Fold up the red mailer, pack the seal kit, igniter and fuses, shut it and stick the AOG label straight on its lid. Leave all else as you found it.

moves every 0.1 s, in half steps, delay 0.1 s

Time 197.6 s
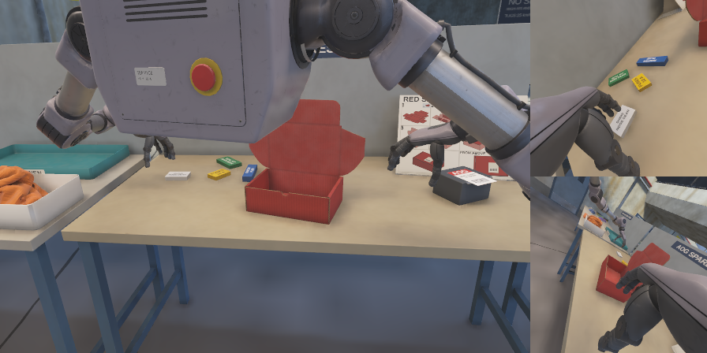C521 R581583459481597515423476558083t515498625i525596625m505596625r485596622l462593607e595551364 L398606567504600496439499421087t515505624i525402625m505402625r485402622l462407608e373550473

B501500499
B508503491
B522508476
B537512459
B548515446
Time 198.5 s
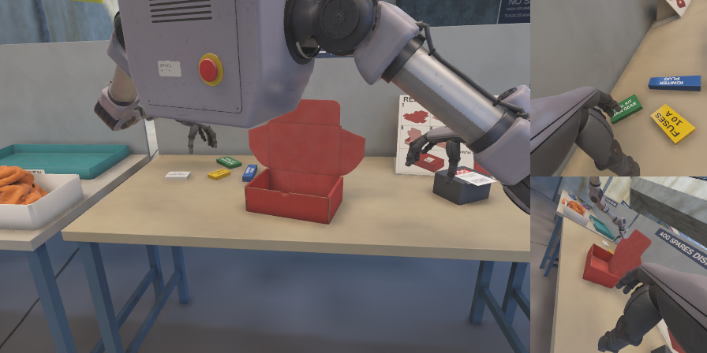C521 R594583464484597518435476572083t515498625i525596625m505596625r485596622l462593607e590551367 L435605605503600496425500434087t515505624i525402625m505402625r485402622l462407608e393550517

B523507474
hold
hold
hold
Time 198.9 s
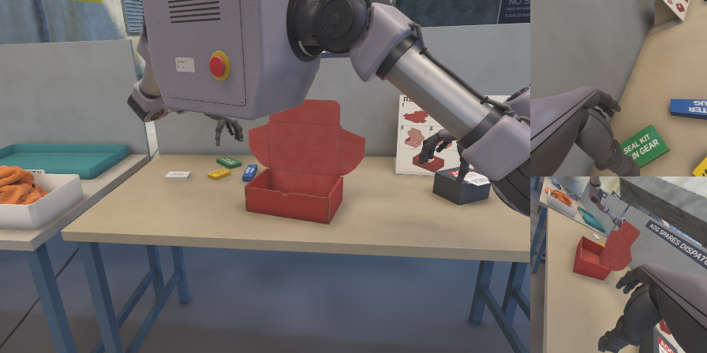C521 R600583465486597520442476578083t515498625i525596625m505596625r485596622l462593607e588551369 L455605619503600495419499441087t515505624i525402625m505402625r485402622l462407608e404550535

hold
hold
hold
hold
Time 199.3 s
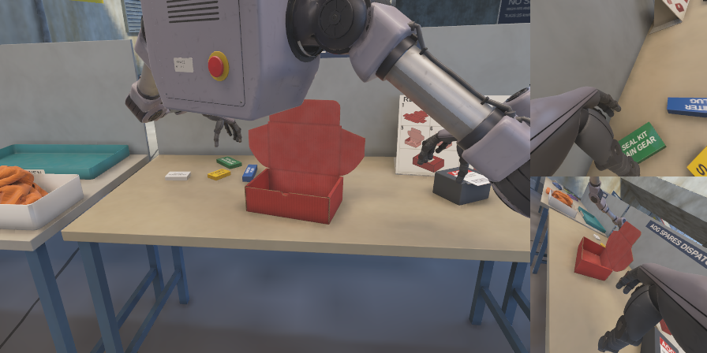C521 R600583464485597519441476577083t515498625i525596625m505596625r485596622l462593607e588551369 L454605618503600495419500441087t515505624i525402625m505402625r485402622l462407608e404550535

L500536503
L499572507
L500592503
L502586501
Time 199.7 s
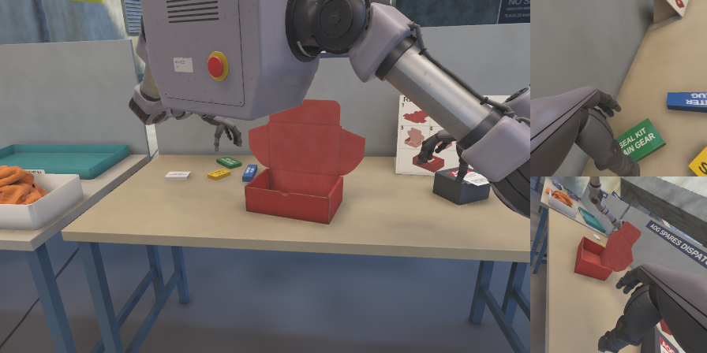C521 R600583464485597519442476577083t515498625i525596625m505596625r485596622l462593607e588551369 L454615619503600495419499441087t515505624i525402625m505402625r485402622l462407608e410554535

L500564500
L500532500503500500500
L499512502
hold
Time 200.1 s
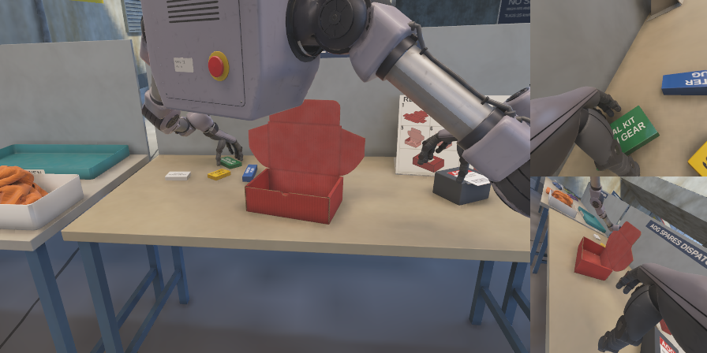C521 R600583464486597519441476577083t515498625i525596625m505596625r485596622l462593607e588551369 L454626619503600496419500441087t515505624i525402625m505402625r485402622l462407608e415556535

hold
L500500500t500497500i500503500m500502500r500501500l501503501
Lt500494500i499506500m500505500r500505500l501506502
Lt500494500l501506501
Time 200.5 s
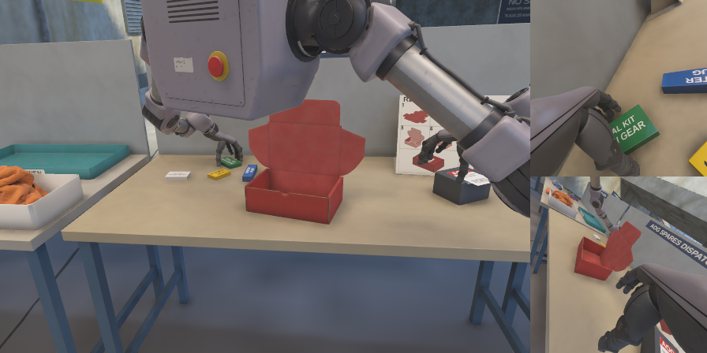C521 R600583464485597519442476577083t515498625i525596625m505596625r485596622l462593607e588551369 L454627619503600496419500441082t515502624i525405625m505404625r485404622l463412609e415556535

Lt500494500i499506500m500505500r500505500l501504500
Lt500494500i499506500m500505500r500505500l500501499
Lt500494500i499506500m500505500r500505500l500499499
Lt500494500i499506500m500505500r500505500l499497498
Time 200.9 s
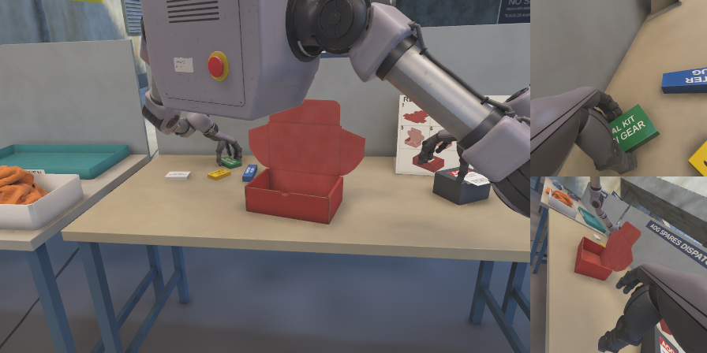C521 R600583464485597519442476577083t515498625i525596625m505596625r485596622l462593607e588551369 L454627619503600496419500441069t515495624i524412625m505410625r485409622l465419611e415556535

Lt500495500i499506500m500505500r500505500l499497498
Lt500495500i499505500m500505500r500505500l499497498
Lt500495500i500505500m500505500r500505500l498493498
Lt500495500i500505500m500505500r500505500l498492498
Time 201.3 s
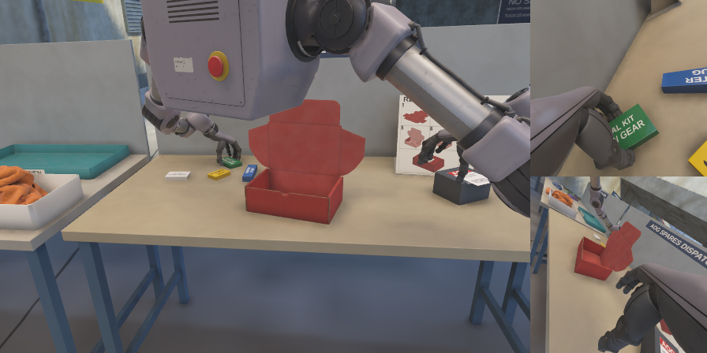C521 R600583464485597519442476577083t515498625i525596625m505596625r485596622l462593607e588551369 L454626619503600496419500441057t515489624i524419625m505417625r486416622l465419611e415556535

Lt500501500i500500501m500505500r500505500
Lt500501500i500499500m500505500r500505500
Lt500496500i500502500m500500499r500505500
Lt500489500i500505500m500499500
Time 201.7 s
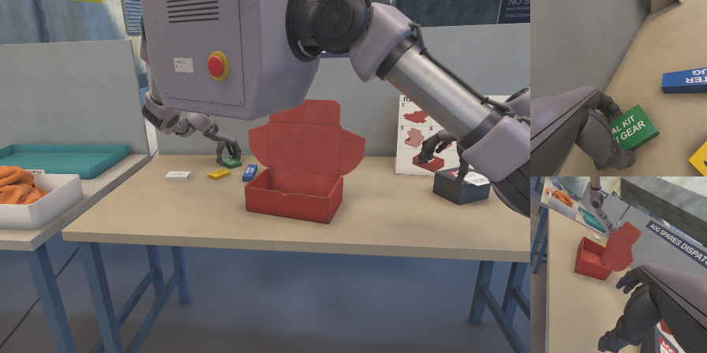C521 R600583464485597519442476577083t515498625i525596625m505596625r485596622l462593607e588551369 L454626619503600496419500441057t515491624i524419626m505421625r486421622l464413610e415556535

Lt501484499i500506499m500500499r500501500
L500498500m500502500
L500488500t500487499i500506499m500503500
L500474500i499507500
